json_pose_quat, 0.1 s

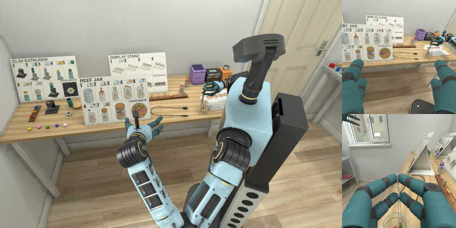R 263 -428 1008, 72 68 -10, 68 -73 -4, 0, tips 19 -9 130, 19 5 130, -19 7 130, -19 -8 131. L 411 176 1218, 26 -89 -38, -94 -32 10, 112, tips 19 66 131, 19 -66 131, -19 -66 131, -19 66 131. Base. Camera 149 661 1771, 22 -70 -68, -95 -32 3
{"right": {"position": [0.263, -0.428, 1.008], "rotation": [0.260, -0.694, -0.260, -0.619], "gripper": 0.000, "thumb": [0.019, -0.009, 0.130], "index": [0.019, 0.005, 0.130], "middle": [-0.019, 0.007, 0.130], "ring": [-0.019, -0.008, 0.131]}, "left": {"position": [0.411, 0.176, 1.218], "rotation": [0.355, 0.691, -0.462, 0.428], "gripper": 0.112, "thumb": [0.019, 0.066, 0.131], "index": [0.019, -0.066, 0.131], "middle": [-0.019, -0.066, 0.131], "ring": [-0.019, 0.066, 0.131]}, "base": [0.000, 0.000, 0.000]}

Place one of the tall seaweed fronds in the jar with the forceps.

{"right": {"position": [0.263, -0.428, 1.006], "rotation": [0.259, -0.695, -0.260, -0.618], "thumb": [0.019, -0.002, 0.128], "index": [0.019, -0.006, 0.125], "middle": [-0.019, -0.005, 0.125], "ring": [-0.019, 0.004, 0.125]}}
